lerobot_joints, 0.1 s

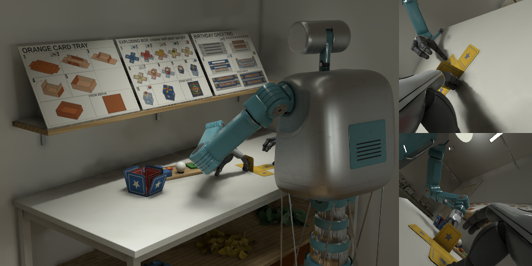R joints 79 38 -123 71 28 66 36, 453 -93 46, -1 81 -59, 0 59 81, 69, tips 15 5 125, 21 89 126, 4 90 125. L joints 39 35 -45 105 64 -69 -48, 451 118 5, 18 4 -98, -2 100 4, 96, tips 15 27 114, 21 -121 114, 4 -121 115. Torso joints 282. Base. Camera -1413 1514 740, 81 -54 -24, -55 -83 1
{"right_j1.pos": 78.7, "right_j2.pos": 37.9, "right_j3.pos": -122.6, "right_j4.pos": 70.7, "right_j5.pos": 28.0, "right_j6.pos": 66.1, "right_j7.pos": 36.4, "right_grip.pos": 72, "right_thumb_x.pos": 15.1, "right_thumb_y.pos": 5.4, "right_thumb_z.pos": 124.6, "right_index_x.pos": 21.1, "right_index_y.pos": 89.3, "right_index_z.pos": 125.6, "right_middle_x.pos": 4.4, "right_middle_y.pos": 89.7, "right_middle_z.pos": 125.2, "left_j1.pos": 39.3, "left_j2.pos": 35.4, "left_j3.pos": -45.1, "left_j4.pos": 104.8, "left_j5.pos": 64.4, "left_j6.pos": -69.4, "left_j7.pos": -48.1, "left_grip.pos": 100, "left_thumb_x.pos": 14.8, "left_thumb_y.pos": 27.4, "left_thumb_z.pos": 113.9, "left_index_x.pos": 21.2, "left_index_y.pos": -121.3, "left_index_z.pos": 114.1, "left_middle_x.pos": 3.6, "left_middle_y.pos": -121.4, "left_middle_z.pos": 115.0, "t1.pos": 282.4, "forward.pos": 0.0, "left.pos": 0.0, "turn_left.pos": 0.0}

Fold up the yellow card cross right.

{"right_j1.pos": 78.3, "right_j2.pos": 37.1, "right_j3.pos": -122.3, "right_j4.pos": 70.7, "right_j5.pos": 28.1, "right_j6.pos": 65.2, "right_j7.pos": 36.2, "right_grip.pos": 73, "right_thumb_x.pos": 15.2, "right_thumb_y.pos": 4.3, "right_thumb_z.pos": 124.6, "right_index_x.pos": 21.1, "right_index_y.pos": 89.5, "right_index_z.pos": 125.6, "right_middle_x.pos": 4.4, "right_middle_y.pos": 89.5, "right_middle_z.pos": 125.5, "left_j1.pos": 39.5, "left_j2.pos": 35.0, "left_j3.pos": -45.7, "left_j4.pos": 104.3, "left_j5.pos": 63.5, "left_j6.pos": -69.7, "left_j7.pos": -47.9, "left_grip.pos": 100, "left_thumb_x.pos": 14.2, "left_thumb_y.pos": 28.1, "left_thumb_z.pos": 113.6, "left_index_x.pos": 21.5, "left_index_y.pos": -120.9, "left_index_z.pos": 114.4, "left_middle_x.pos": 3.8, "left_middle_y.pos": -121.7, "left_middle_z.pos": 115.1, "t1.pos": 282.0, "forward.pos": -0.1, "left.pos": 0.1, "turn_left.pos": 0.0}
